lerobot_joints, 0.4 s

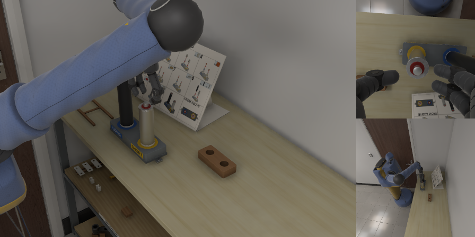R joints 133 37 -117 124 -72 28 86, 612 -164 234, -1 0 -100, 5 100 0, 56, tips 0 -39 166, 15 39 170, -15 39 171. Torso joints 550. Base. Camera -178 -1323 1114, 51 64 -57, 78 -62 0
{"j1.pos": 132.9, "j2.pos": 37.2, "j3.pos": -116.5, "j4.pos": 124.2, "j5.pos": -72.1, "j6.pos": 28.2, "j7.pos": 86.3, "grip.pos": 37, "thumb_x.pos": 0.0, "thumb_y.pos": -38.9, "thumb_z.pos": 166.2, "index_x.pos": 15.2, "index_y.pos": 39.3, "index_z.pos": 170.4, "middle_x.pos": -15.2, "middle_y.pos": 39.3, "middle_z.pos": 170.6, "t1.pos": 550.4, "forward.pos": 0.0, "left.pos": 0.0, "turn_left.pos": 0.0}

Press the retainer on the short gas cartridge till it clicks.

{"j1.pos": 141.6, "j2.pos": 37.2, "j3.pos": -117.0, "j4.pos": 126.3, "j5.pos": -71.6, "j6.pos": 36.1, "j7.pos": 87.9, "grip.pos": 45, "thumb_x.pos": 0.0, "thumb_y.pos": -45.4, "thumb_z.pos": 174.4, "index_x.pos": 15.2, "index_y.pos": 45.1, "index_z.pos": 176.6, "middle_x.pos": -15.2, "middle_y.pos": 45.9, "middle_z.pos": 176.9, "t1.pos": 551.9, "forward.pos": 0.0, "left.pos": 0.0, "turn_left.pos": 0.0}
